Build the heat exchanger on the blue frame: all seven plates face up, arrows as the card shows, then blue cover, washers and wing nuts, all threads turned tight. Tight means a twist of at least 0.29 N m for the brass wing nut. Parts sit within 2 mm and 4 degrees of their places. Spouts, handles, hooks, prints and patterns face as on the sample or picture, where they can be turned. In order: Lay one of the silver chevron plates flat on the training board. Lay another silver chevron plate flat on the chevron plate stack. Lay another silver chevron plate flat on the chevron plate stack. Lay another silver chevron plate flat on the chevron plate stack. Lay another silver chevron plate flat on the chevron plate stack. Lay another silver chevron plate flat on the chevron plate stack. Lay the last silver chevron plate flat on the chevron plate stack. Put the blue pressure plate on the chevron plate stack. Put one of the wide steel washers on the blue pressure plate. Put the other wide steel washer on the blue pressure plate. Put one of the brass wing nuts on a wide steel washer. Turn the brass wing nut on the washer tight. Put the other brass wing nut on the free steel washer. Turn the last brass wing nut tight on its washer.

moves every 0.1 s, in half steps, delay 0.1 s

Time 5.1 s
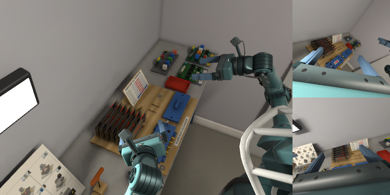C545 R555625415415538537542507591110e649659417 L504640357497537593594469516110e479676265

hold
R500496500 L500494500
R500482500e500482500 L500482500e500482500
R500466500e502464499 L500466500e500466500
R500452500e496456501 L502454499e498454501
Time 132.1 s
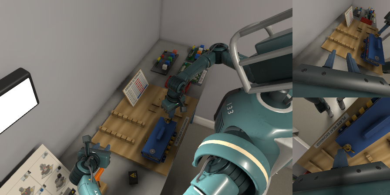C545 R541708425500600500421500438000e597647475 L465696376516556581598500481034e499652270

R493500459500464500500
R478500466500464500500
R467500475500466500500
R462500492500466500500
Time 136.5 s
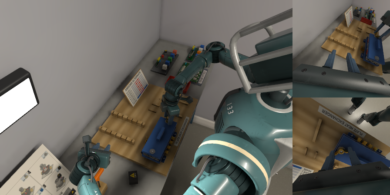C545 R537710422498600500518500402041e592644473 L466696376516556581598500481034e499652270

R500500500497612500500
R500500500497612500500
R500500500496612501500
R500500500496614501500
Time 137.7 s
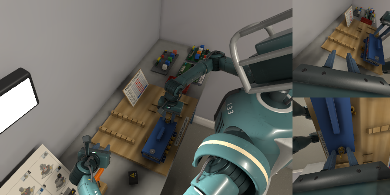C545 R537710422498600499408499540033e595655471 L466696376516556581598500481034e499652270

hold
hold
R500500500500500500519
hold
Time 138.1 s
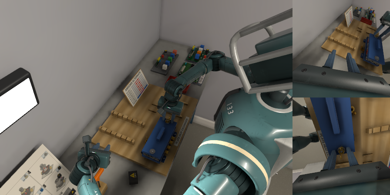C545 R537710422498600500408498539033e595655471 L466696376516556581598500481034e499652270

hold
hold
hold
R500500500500524500500
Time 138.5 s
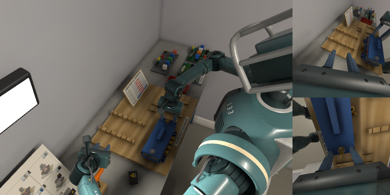C545 R537710422498600500408498539052e595655471 L466696376516556581598500481034e499652270

R500500500500556500500
R500504500500552500500
R498508501500524500500
R500508500
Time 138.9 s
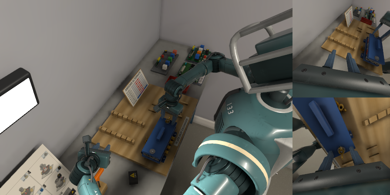C545 R537711422498600500424499565052e595657471 L466696376516556581598500481034e499652270

hold
hold
R500500500500498500460
R500500500500500500460
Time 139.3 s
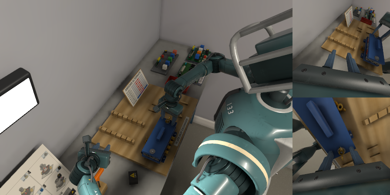C545 R537711422498600500424499565052e595658471 L466696376516556581598500481034e499652270

R498500501500500500460
R500500500500500500460
hold
hold
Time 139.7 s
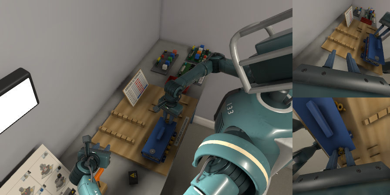C545 R537711422498600500424499565019e595658471 L466696376516556581598500481034e499652270

R500500500
hold
hold
R500500500500522500500
R500500500498550501500
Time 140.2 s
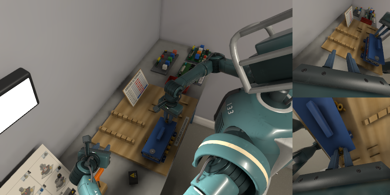C545 R537711422498600500425499566016e595658471 L466696376516556581598500481034e499652270

R500500500498570501500
R501500502499574498500
R500500500499552498500
R500500500500522500500
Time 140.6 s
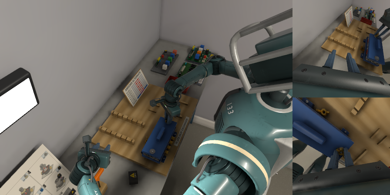C545 R537711422499600499463500593017e596660470 L466696376516556581598500481034e499652270

hold
hold
R500500500500510500500
R500500500500516500500
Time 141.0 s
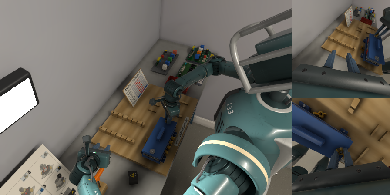C545 R537711422499600500468500595017e596661470 L466696376516556581598500481034e499652270

R500500500500512500500
hold
hold
R500500500501512502500
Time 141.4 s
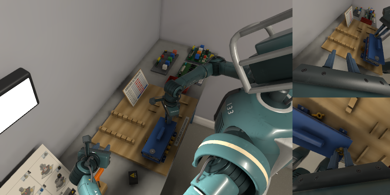C545 R537711422499600499473500596017e596661469 L466696376516556581598500481034e499652270

R500500500501518502500
R500500500500514500500
hold
hold
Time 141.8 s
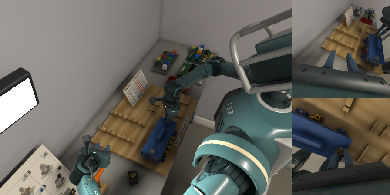C545 R537711422499600500480500598017e596662469 L466696376516556581598500481034e499652270

R500500500500512500500
R500500500500518500500
R500500500500514500500
hold
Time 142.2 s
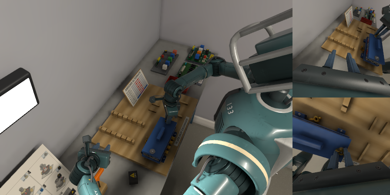C545 R537711422499600500486500599017e596662469 L466696376516556581598500481034e499652270

hold
R500500500500512500500
R500500500500518500500
R500500500501516502500
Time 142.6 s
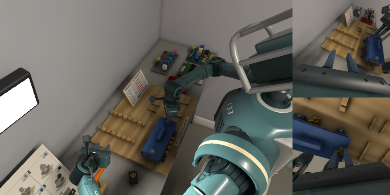C545 R537711422499600500491500600017e596662469 L466696376516556581598500481034e499652270

hold
hold
R500500500500512500500
R500500500500518500500
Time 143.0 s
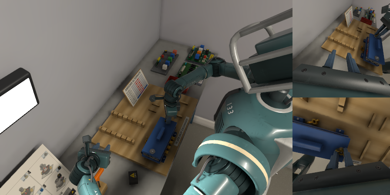C545 R537711422499600500495500600017e596663469 L466696376516556581598500481034e499652270

hold
hold
R500500500500512500500
R500500500500518500500
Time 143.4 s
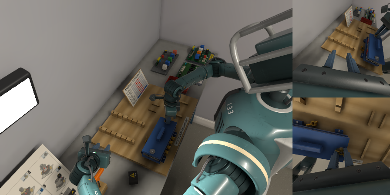C545 R537711422499600500501500600017e596663469 L466696376516556581598500481034e499652270

R500500500500516500500
hold
hold
R500500500501512502500
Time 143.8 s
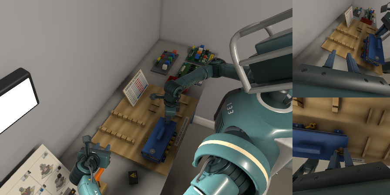C545 R537711422499600500508500600017e596664468 L466696376516556581598500481034e499652270

R500500500501518502500
R500500500500514500500
hold
hold
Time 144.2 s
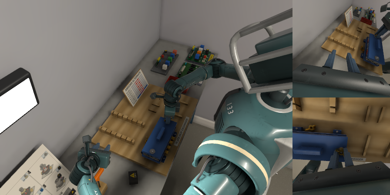C545 R537711422499600500514500599017e597664468 L466696376516556581598500481034e499652270

R500500500500512500500
R500500500498518501500
R500500500498516501500
hold
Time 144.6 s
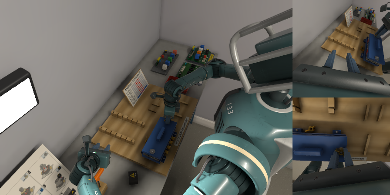C545 R537711422499600499518501598017e597664468 L465696376516556581598500481034e499652270

R500500500501512502500
hold
hold
R500500500500510500535
hold
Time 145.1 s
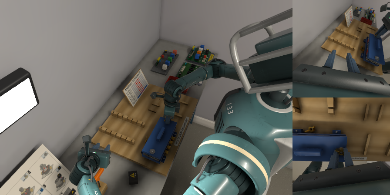C545 R537711422499600500519501598018e597664468 L465696376516556581598500481034e499652270

hold
hold
hold
hold
